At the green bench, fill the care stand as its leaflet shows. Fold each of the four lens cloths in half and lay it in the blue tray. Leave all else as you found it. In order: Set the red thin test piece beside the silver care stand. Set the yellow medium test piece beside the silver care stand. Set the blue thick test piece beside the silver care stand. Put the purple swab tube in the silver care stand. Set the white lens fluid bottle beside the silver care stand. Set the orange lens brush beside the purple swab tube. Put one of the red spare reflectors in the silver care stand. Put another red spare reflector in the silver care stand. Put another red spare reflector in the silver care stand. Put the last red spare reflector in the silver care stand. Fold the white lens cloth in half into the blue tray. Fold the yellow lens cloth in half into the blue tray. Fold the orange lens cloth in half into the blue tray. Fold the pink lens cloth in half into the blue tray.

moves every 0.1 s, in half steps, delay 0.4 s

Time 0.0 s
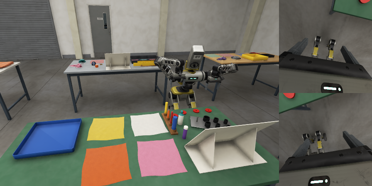C526 R591643576500600500401500487110e553600636 L679655585500600500401500487110e739612622

hold
R500496500 L500498500
R500488500e500488500 L500490500e500488500
R500478500e500476500 L500478500e500476500
R500468500e498466499 L500468500e500466500
R500460500e500460500 L500460500e500460500
R500452500e502456501 L500450500e498456499
R500446500e504456501 L499446502e498456501
R500456500e502460501 L500456500e500458500
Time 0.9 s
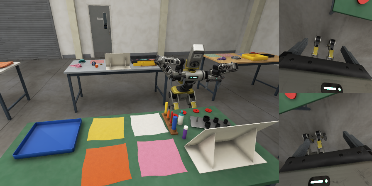C526 R591639576500600500401500487110e553597636 L679651585500600500401500487110e739609622

R500462500e500460500 L500462500e500460500
R500462500e500460500 L500462500e500460500
R500458500e500460500 L500458500e500460500
R500458500e500460500 L500458500e500460500
R500462500e500460500 L500462500e500460500
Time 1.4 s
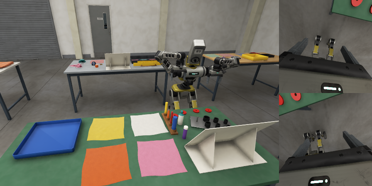C526 R591625576500600500401500487110e553583636 L679637585500600500401500487110e739596622

R500462500e500460500 L500462500e500460500
R500460500e500460500 L500458500e500460500
R500462500e498460499 L500462500e500462500
R500460500e500460500 L500460500e500460500
R500460500e500460500 L500460500e500460500
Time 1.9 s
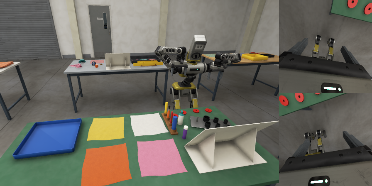C526 R591614576500600500401500487110e553572636 L679626585500600500401500487110e739584622

R500460500e500460500 L500460500e500460500
R500460500e500460500 L500460500e500460500
R500462500e500460500 L500462500e500460500
R500462500e498462499 L500462500e500460500
R500468500e498462499 L500468500e501462498
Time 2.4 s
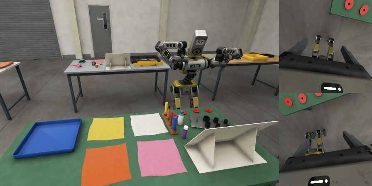C526 R591602576500600500401500487110e553561636 L679615585500600500401500487110e739573622

R500478500e496468499 L500478500e502470499
R500488500e498482499 L500488500e502484499
hold
hold
hold
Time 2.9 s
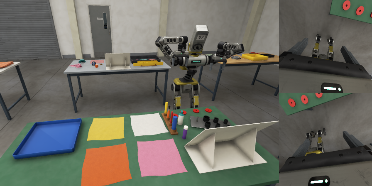C526 R591594576500600500401500487110e553552636 L679606585500600500401500487110e739564622

hold
B500500497
B500500490
B500500480
L498500499 B500500468
R498500501 B500500458
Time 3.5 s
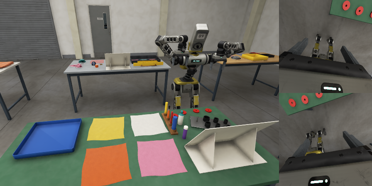C526 R590593576500600500401500487110e553550636 L678605585500600500401500487110e739562621

L498500499 B500500449
B500500442
B500500435
B500500430
B500500426
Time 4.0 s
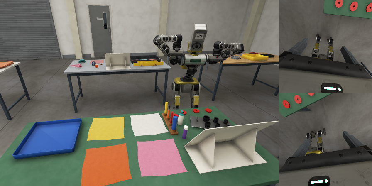C526 R577593586500600500400500501110e547550650 L665605582500600500400500501110e730562610

B500500424
R499498502 B500500423
B500500424
B500500427
R500500500 B500500431
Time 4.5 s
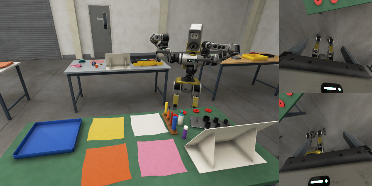C526 R553593610500600500404500528110e542550680 L637605582500600500404500528110e708562592

L500500500 B500500437
B500500444
R501500498 B500500452
B500500461
B500500471
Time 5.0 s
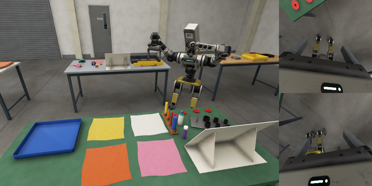C526 R537593640500600500415500553110e546550710 L610605590500600500415500553110e681562580

B500500481
R501500498 L502500499
R501500496 B504500499
B513500501
B523500500
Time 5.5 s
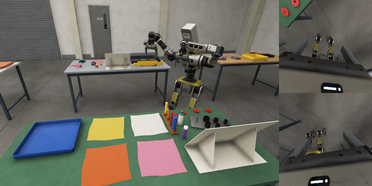C526 R532593656500600500423500564110e551550724 L598605597500600500423500564110e667562577

B533500500
B542500501
B549500501
B555500501
B560500501
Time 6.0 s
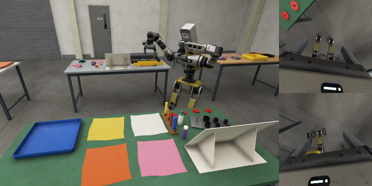C526 R528593650500600500423500564110e548550720 L594605591500600500423500564110e663562573

B563500501
R500500500 B565500501
B566500501
B566500501
B563500501
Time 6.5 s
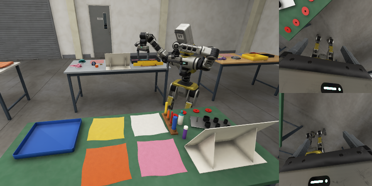C526 R507593624500600500423500564110e525550692 L573605565500600500423500564110e641562546

B559500501
B554500501
B547500501
B540500500
B532500500
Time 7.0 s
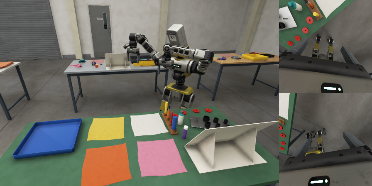C526 R486593598500600500423500564110e506550670 L552605540500600500423500564110e623562523

B522500500
B512500501
hold
hold
B501500499
